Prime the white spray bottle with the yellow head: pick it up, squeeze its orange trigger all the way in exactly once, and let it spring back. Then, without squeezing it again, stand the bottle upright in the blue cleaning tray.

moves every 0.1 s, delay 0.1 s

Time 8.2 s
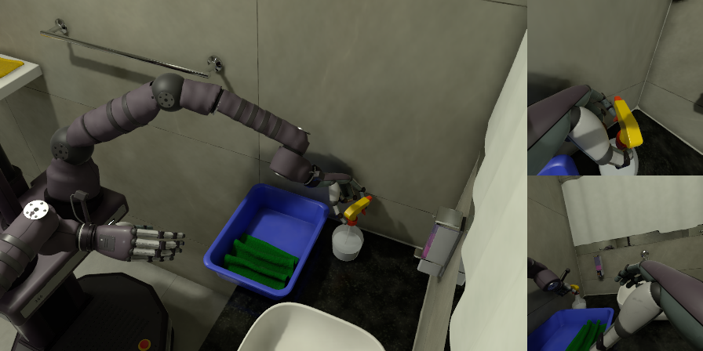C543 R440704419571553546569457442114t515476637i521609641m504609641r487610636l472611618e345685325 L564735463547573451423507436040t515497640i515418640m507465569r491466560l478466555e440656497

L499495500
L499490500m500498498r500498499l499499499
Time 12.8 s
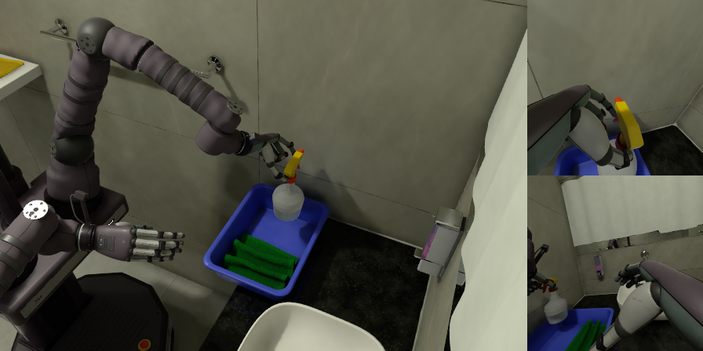C543 R440704419571553546569457442114t515476637i521609641m504609641r487610636l472611618e345685325 L519707478563573476457507410042t514498640i515419641m506463568r491465559l477465553e402621500

Lr500501501
Lt502492500i501507499m500500502r500500501
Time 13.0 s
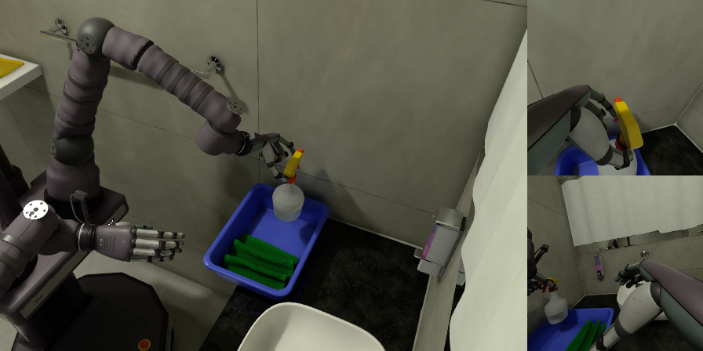C543 R440704419571553546569457442114t515476637i521609641m504609641r487610636l472611618e345685325 L519707478563573476457507410042t514498640i514419641m506464569r491465560l477466554e402621500

L499499500
L499503500r500500501l500500501
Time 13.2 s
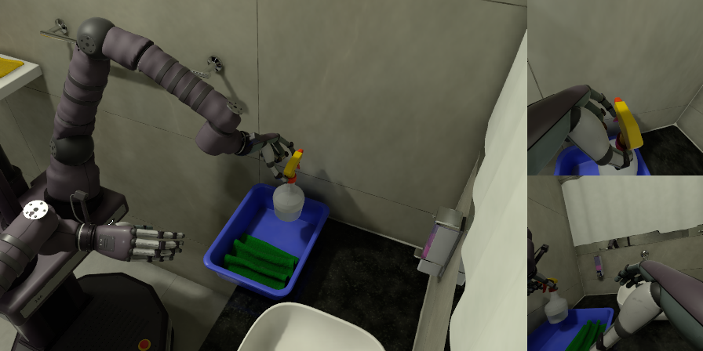C543 R440704419571553546569457442114t515476637i521609641m504609641r487610636l472611618e345685325 L519707478563573476457507410042t514498640i514418641m506464570r491465561l477466555e402621500

L499509500
L499519500
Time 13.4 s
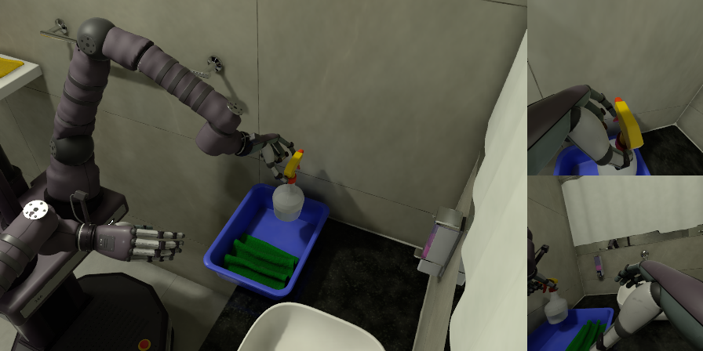C543 R440704419571553546569457442114t515476637i521609641m504609641r487610636l472611618e345685325 L519708478564573476457507410042t514498640i515418641m506464570r491465561l477466555e402621500

L499529500
L498540500
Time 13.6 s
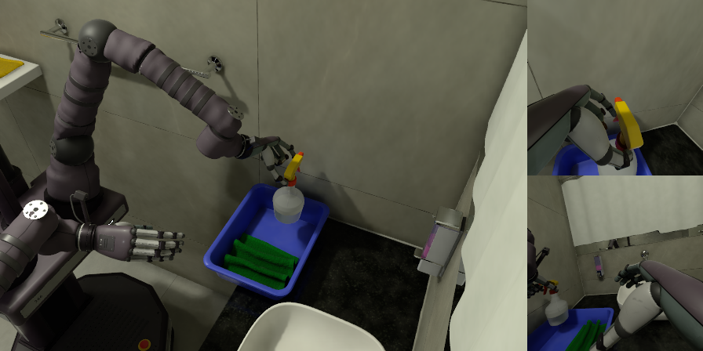C543 R440704419571553546569457442114t515476637i521609641m504609641r487610636l472611618e345685325 L519711478564573476457507410042t514498640i515418641m506464570r491465562l477466556e403622498

L498546500
L499547500
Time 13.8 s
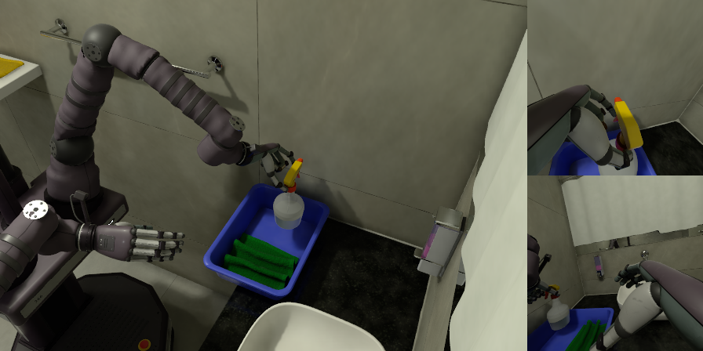C543 R440704419571553546569457442114t515476637i521609641m504609641r487610636l472611618e345685325 L519718478563573476457507410042t514498640i515418641m506464570r491465562l477466556e406623495

L499543501
L499534501
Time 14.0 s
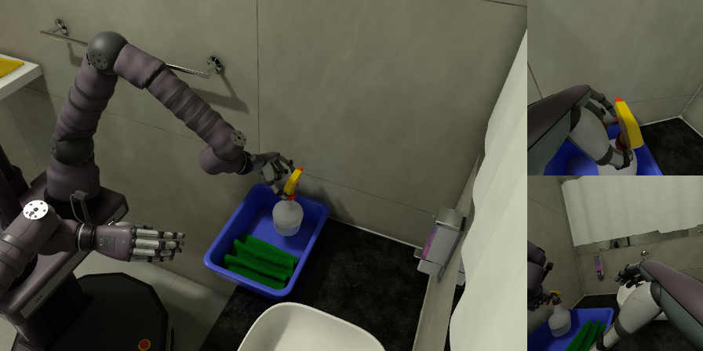C543 R440704419571553546569457442114t515476637i521609641m504609641r487610636l472611618e345685325 L519726478564573476457507410042t514498640i515418641m506464570r491465562l477466556e410625491

R499499501 L498525500
L498515500
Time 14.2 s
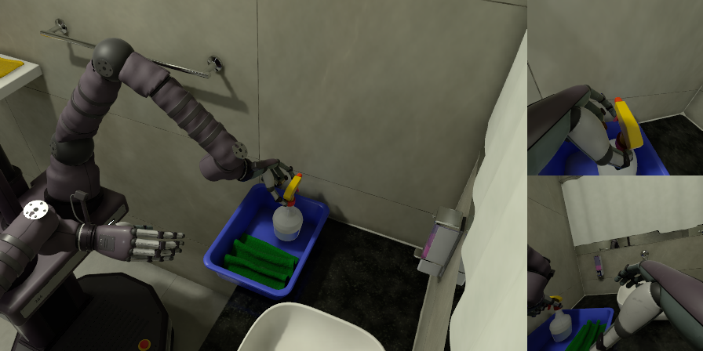C543 R440704419571553546569457442114t515476637i521609641m504609641r487610636l472611618e345685325 L519731478564573475457507410042t514498640i515418641m506464570r491465562l477466556e413628487

hold
L499503501
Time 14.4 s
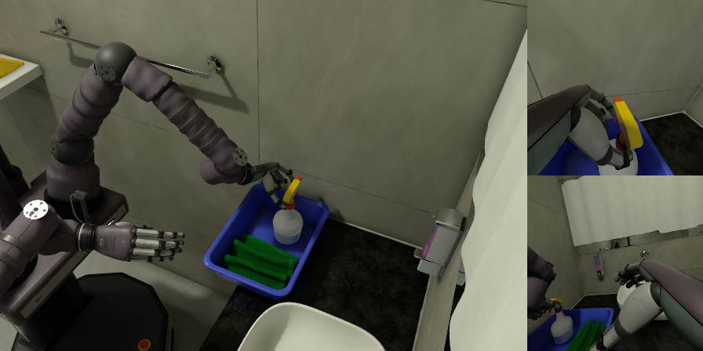C543 R440704419571553546569457442114t515476637i521609641m504609641r487610636l472611618e345685325 L519734478564573476457507410042t514498640i515418641m506464570r491465562l477466556e414629486

hold
hold
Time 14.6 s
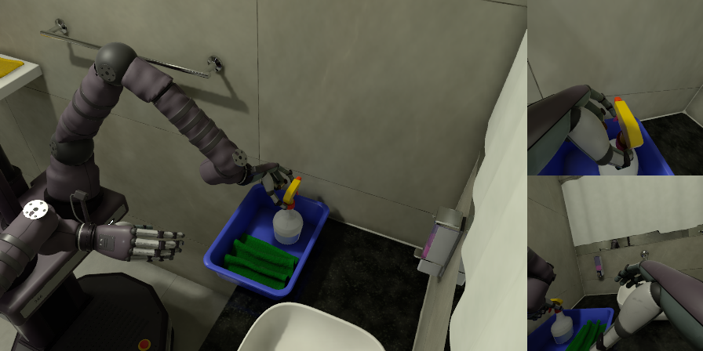C543 R440704419571553546569457442114t515476637i521609641m504609641r487610636l472611618e345685325 L519734478564573476457507410042t515498640i515418641m506464570r491465562l477466556e415629485

hold
Lt500494500i500506500
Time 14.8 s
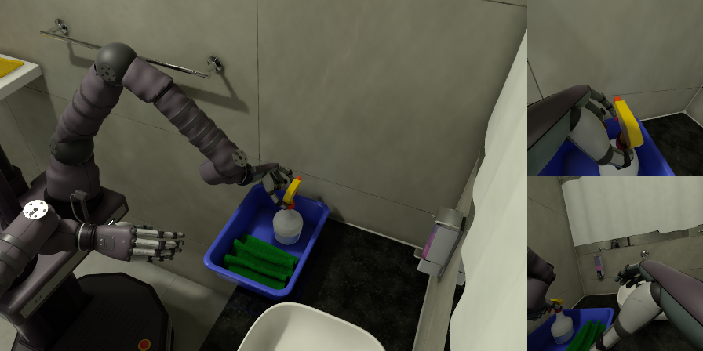C543 R440704419571553546569457442114t515476637i521609641m504609641r487610636l472611618e345685325 L519734478564573476457507410042t516498640i515418641m506464570r491465562l477466556e415630485

L498500500t500498500i500502500
Lt500501500i500499500
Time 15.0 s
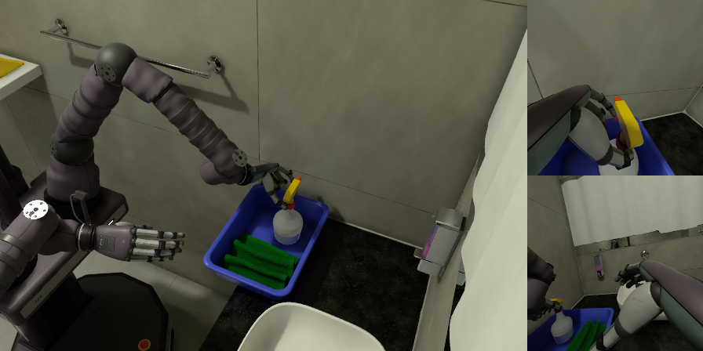C543 R440704419571553546569457442114t515476637i521609641m504609641r487610636l472611618e345685325 L519734478564573476457507410042t516498640i515417641m506464570r491465562l477466556e415630485

L497499501t500504500i500497500
L495497502t500506500i500495500
